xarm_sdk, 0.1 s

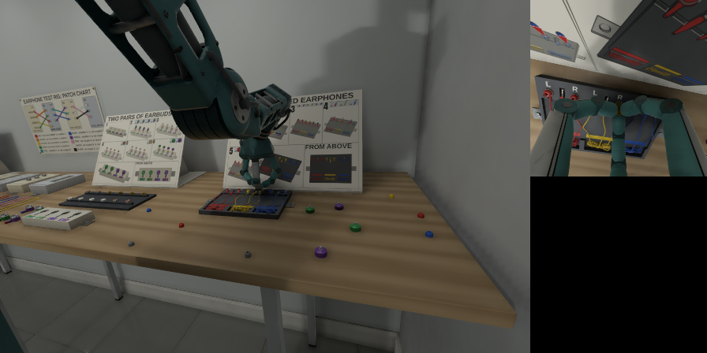R 314 452 24, 0 0 -100, 64 -77 0, 6, tips 0 -11 136, 11 6 136, -10 6 136. Base. Camera 195 -172 255, 20 93 -30, 97 -24 -10
arm.set_servo_cartesian([314.1, 451.8, 23.8, -179.8, 0.0, 39.6])
arm.set_gripper_position(37)
arm.move_thumb(0.0, -11.1, 135.7)
arm.move_index(10.7, 6.2, 135.9)
arm.move_middle(-9.6, 5.5, 135.9)
base.move(0.0, 0.0, 0.0)

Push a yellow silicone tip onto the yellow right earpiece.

arm.set_servo_cartesian([313.6, 451.0, 19.6, -179.8, -0.1, 39.6])
arm.set_gripper_position(0)
arm.move_thumb(0.0, -9.9, 135.0)
arm.move_index(7.2, 4.5, 133.8)
arm.move_middle(-6.2, 3.9, 133.7)
